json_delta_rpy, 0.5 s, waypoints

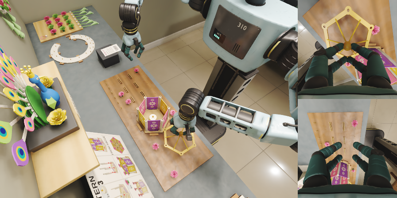R 423 -286 210, 0 0 -100, -100 1 0, 25, tips 19 -20 131, 19 21 131, -19 21 131, -19 -21 131. L 442 151 127, 0 -1 -100, 86 -51 1, 13, tips 19 14 130, 19 -15 131, -19 -6 128, -19 7 128. Base. Camera 709 322 789, -30 -47 -83, -85 53 0

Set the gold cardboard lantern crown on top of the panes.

{"right": {"position": {"x": 0.0, "y": 0.0, "z": 0.1}, "thumb": {"thumb_x": 0.0, "thumb_y": -0.1, "thumb_z": 0.0}, "index": {"index_x": 0.0, "index_y": 0.1, "index_z": -0.1}, "middle": {"middle_x": 0.0, "middle_y": 0.7, "middle_z": 0.3}, "ring": {"ring_x": 0.0, "ring_y": -0.8, "ring_z": 0.2}}, "left": {"position": {"x": 6.0, "y": -25.7, "z": 96.0}, "rotation": {"roll": 0.0, "pitch": 0.0, "yaw": 4.8}, "grip": 0.00, "thumb": {"thumb_x": 0.0, "thumb_y": -8.5, "thumb_z": -2.9}, "index": {"index_x": 0.0, "index_y": 13.0, "index_z": -5.0}, "middle": {"middle_x": 0.0, "middle_y": 2.9, "middle_z": -1.9}, "ring": {"ring_x": 0.0, "ring_y": -3.0, "ring_z": -1.9}}}
